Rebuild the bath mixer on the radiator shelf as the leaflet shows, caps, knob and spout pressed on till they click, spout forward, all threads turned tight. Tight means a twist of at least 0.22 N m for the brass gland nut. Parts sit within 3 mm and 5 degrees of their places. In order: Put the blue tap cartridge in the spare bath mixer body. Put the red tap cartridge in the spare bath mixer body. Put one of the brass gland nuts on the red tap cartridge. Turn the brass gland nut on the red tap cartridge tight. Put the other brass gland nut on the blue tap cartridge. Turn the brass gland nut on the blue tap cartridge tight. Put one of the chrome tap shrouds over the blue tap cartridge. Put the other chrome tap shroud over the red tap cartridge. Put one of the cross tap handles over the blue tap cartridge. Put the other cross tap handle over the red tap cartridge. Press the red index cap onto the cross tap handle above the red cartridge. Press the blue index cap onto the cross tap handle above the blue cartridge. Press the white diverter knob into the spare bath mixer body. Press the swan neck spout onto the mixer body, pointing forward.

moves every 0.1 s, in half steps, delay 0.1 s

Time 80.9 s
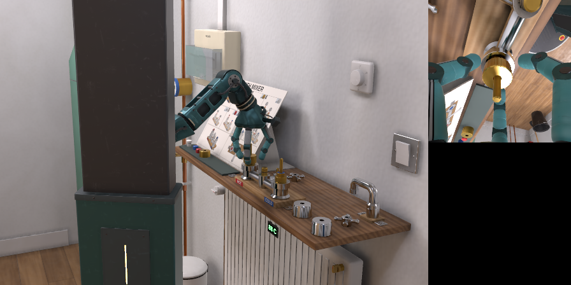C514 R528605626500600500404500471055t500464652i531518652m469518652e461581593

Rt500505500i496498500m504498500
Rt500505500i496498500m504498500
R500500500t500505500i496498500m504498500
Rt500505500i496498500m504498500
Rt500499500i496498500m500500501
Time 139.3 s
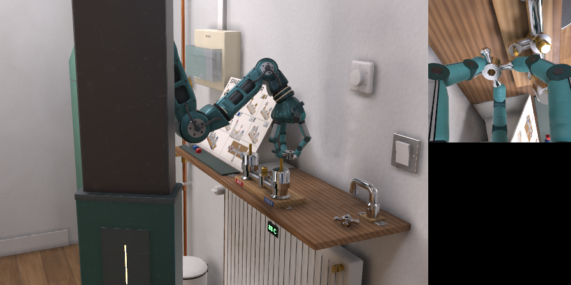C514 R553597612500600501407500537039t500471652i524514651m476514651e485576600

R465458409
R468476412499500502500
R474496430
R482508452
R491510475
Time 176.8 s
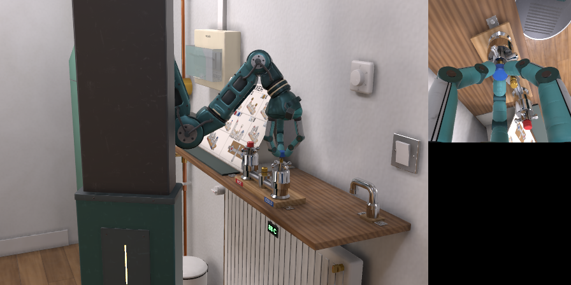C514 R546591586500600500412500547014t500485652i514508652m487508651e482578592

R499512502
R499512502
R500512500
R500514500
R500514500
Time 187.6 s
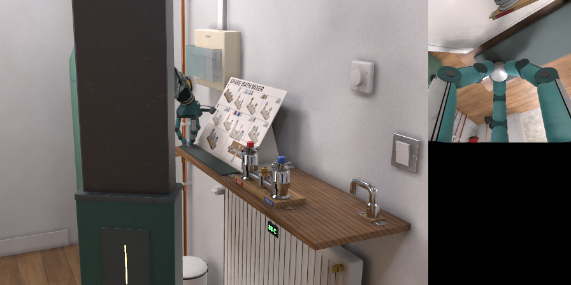C514 R477620734500600500441500419015t500484652i513508652m486508652e461552655

R511468483500502500500
R529460460500506500500
R546464432500512500500
R560468414500516500500
R565472405500516500500
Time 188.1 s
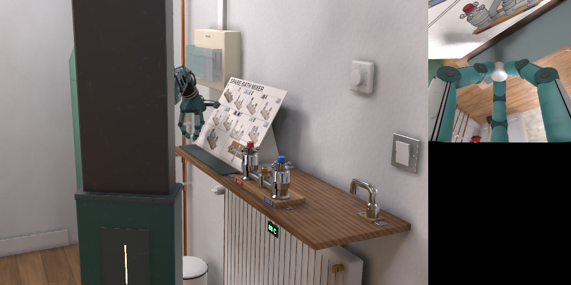C514 R482612726500600500438500422015t500484652i513508652m486508652e463560647

R568474404498518499500
R568476404497520501500
R565476405497522501500
R565478405498522499500
R567476406498524499500
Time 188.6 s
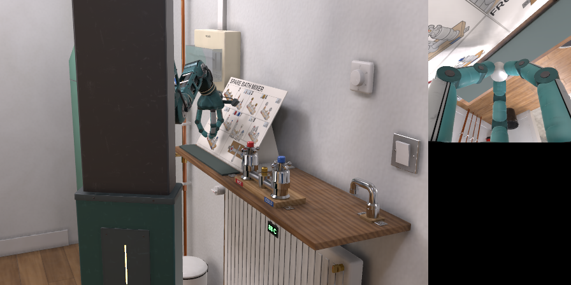C514 R499606702500600501425500433015t500484652i513508652m486508652e468571630

R567476406498524499500
R567476406497526501500
R566476404497528501500
R566478404498528499500
R563478405498528499500
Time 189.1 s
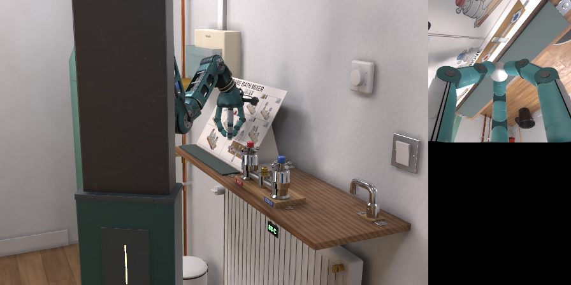C514 R516599678499600500413500452015t500484652i513508652m486508652e473575619

R562480402498530499500
R561480401498532499500
R558484398498532499500
R554486397498534499500
R550490395498534499500
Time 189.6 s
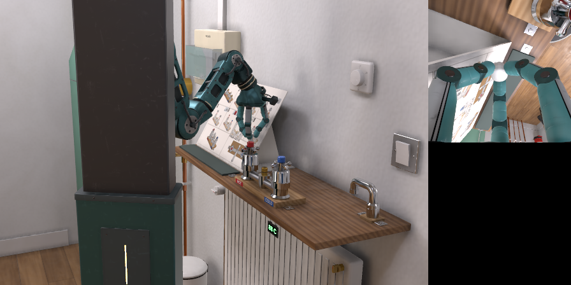C514 R531594652500600501403500477015t500484652i513508652m486508652e477576611

R546492394498534499500
R541498391498534499500
R536506392498534499500
R533520399498532499500
R530534413500528500500
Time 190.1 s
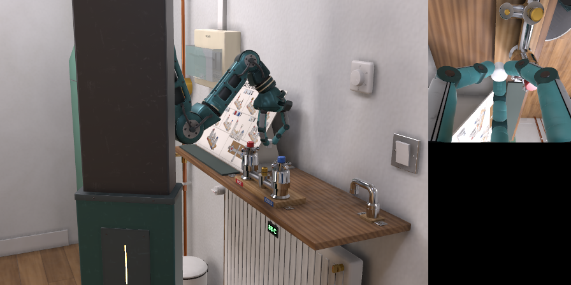C514 R543593624500600500400500507015t500484652i513508652m486508652e480577602

R519544441500518500500
R510544470498508499500
R504528491
R500512500498502499500
hold
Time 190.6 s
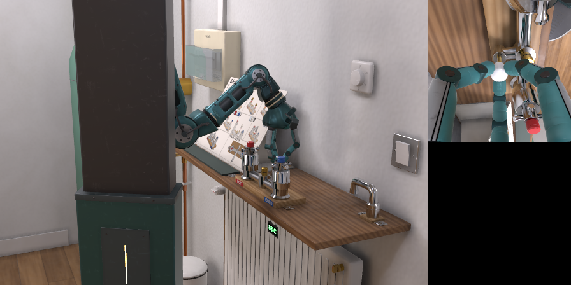C514 R547602611499600500402499521015t500484652i513508652m486508652e477579597

hold
hold
hold
R498498499
hold
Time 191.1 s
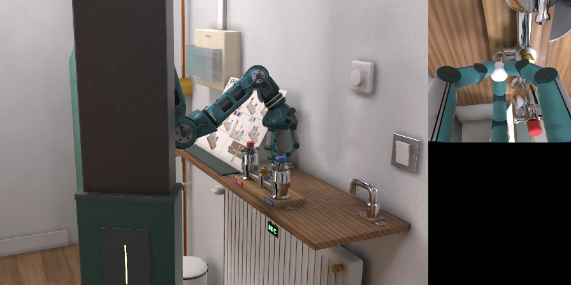C514 R547603611500600500402500522015t500484652i513508652m486508652e476579597

hold
R501500498
hold
hold
hold
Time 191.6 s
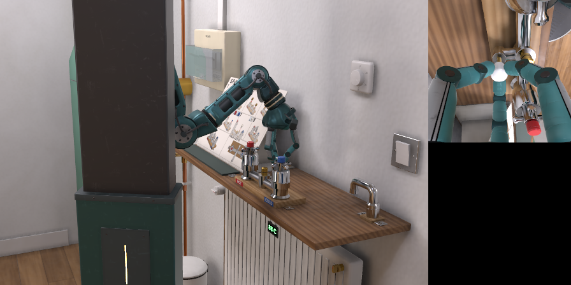C514 R547602611500600500402500522015t500484652i513508652m486508652e476579597

R500504500
R498508499
R498510499
R500512500
R500512500
R500512500
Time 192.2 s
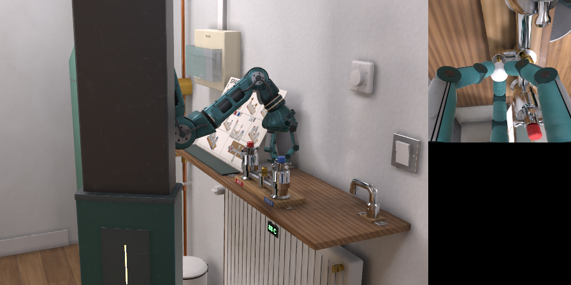C514 R547604611500600500402500522015t500484652i513508652m486508652e475579597

R500514500
R500514500
R500510500
R500508500
R500510500
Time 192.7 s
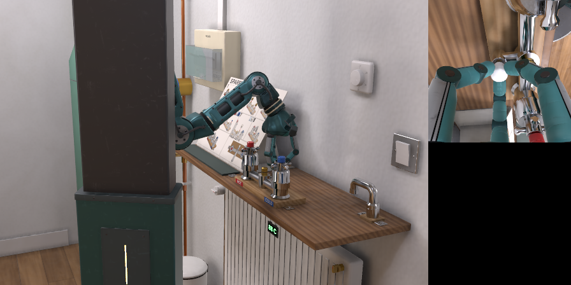C514 R547607611500600500402500522015t500484652i513508652m486508652e474579596

R500512500
R500516500
R500518500
R500520500
R502502501500500500500
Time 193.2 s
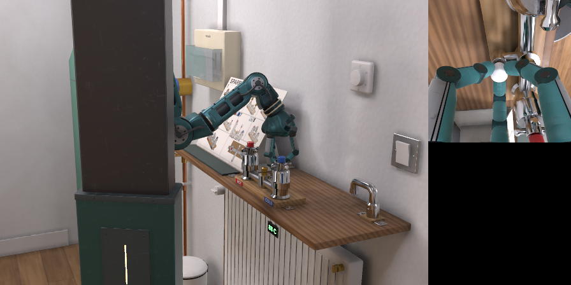C514 R547608611501600500402500522015t500484651i513508652m486508652e474579596

hold
R503502499
hold
hold
hold
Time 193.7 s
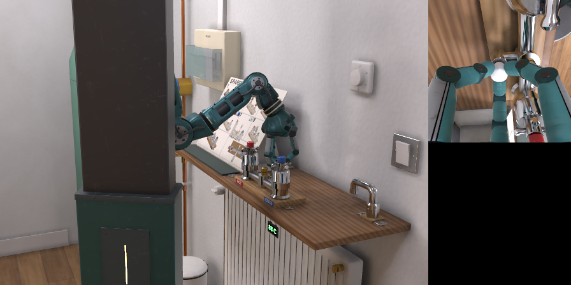C514 R547607611500600500402500522015t500484651i513508652m486508652e474580596

R501498498499500502500
R501494498
hold
hold
R498498499
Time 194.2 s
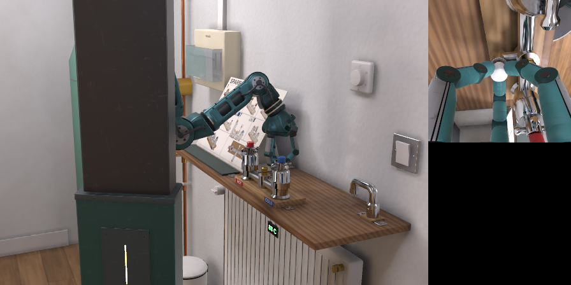C514 R547607611499600500402499522015t500484651i513508652m486508652e474579596

R498500499500500500500
hold
hold
R500500500
hold
hold
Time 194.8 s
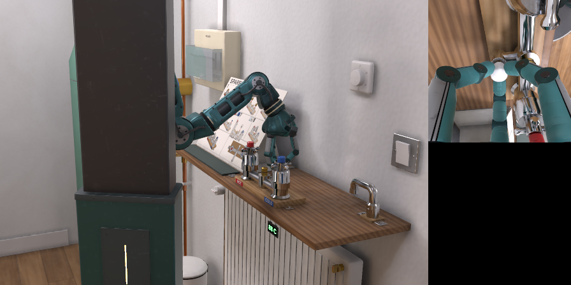C514 R547607611499600500402499522015t500484651i513508652m486508652e474579596

hold
Rt500523487i471483478m529483478
R500498500t500511494i485491491m515491491
R501494498t500499500i499500500m501500500
R501492498i501500500m499500500
Rt500499500i501501500m499500500
Rt500498500i501501499m499500499
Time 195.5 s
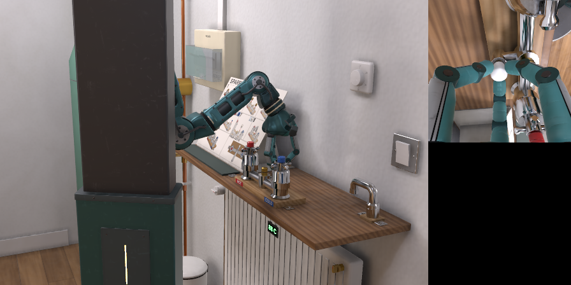C514 R547607611499600500402499522019t500482652i515509653m484509653e475579596

Rt500497500i502501499m498501499
Rt500491500i509505500m492505499
Rt500491501i510506501m491505500
hold
Rt500497500i504502500
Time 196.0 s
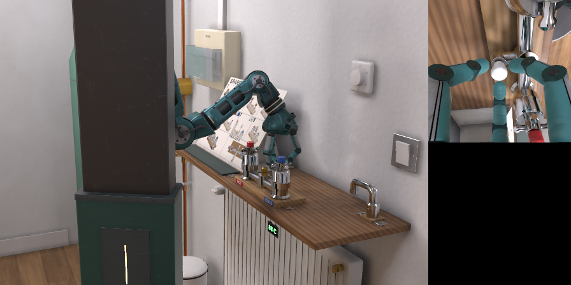C514 R547606611499600500402499522035t500474652i522513652m477513652e475579596

hold
Rt500499500
R498486499501500498500
R498466499
R500438500
R500418500
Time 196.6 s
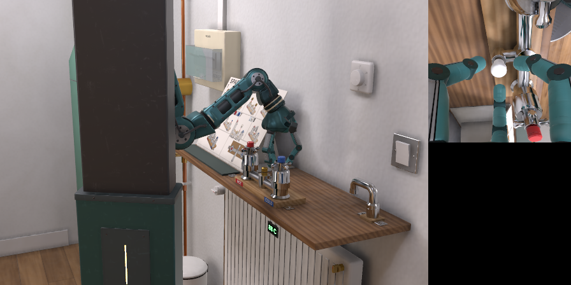C514 R547603611500600500402500522042t500470652i526515652m474515652e475579597

R502418501
R502436501
R500462500
hold
R498496499
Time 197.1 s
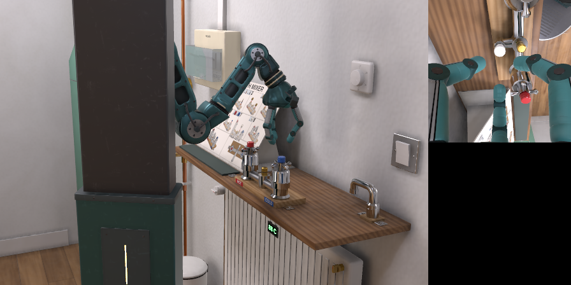C514 R547586611500600500402500522043t500470652i526515652m474515652e486576600

hold
hold
B499500504
B495500513
B490500526
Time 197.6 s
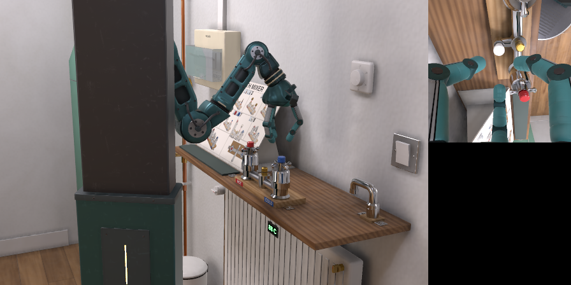C514 R547586611500600500402500521043t500470652i526515652m474515652e486576600

R498500499 B485499540
B480499553
R498500499 B476499563
B473498570
R500500500 B471498576
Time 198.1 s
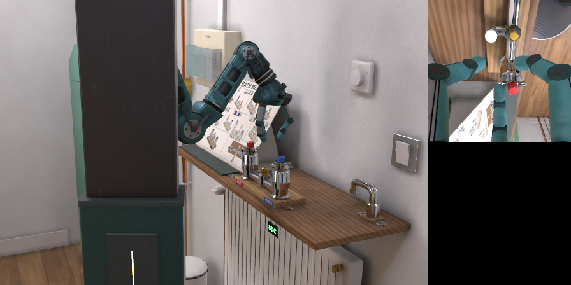C514 R539586616500600500400500507043t500470652i526515652m474515652e481576596

B470498579
B469498580
R500500500500498500500 B470498580
B471498576
B473498569
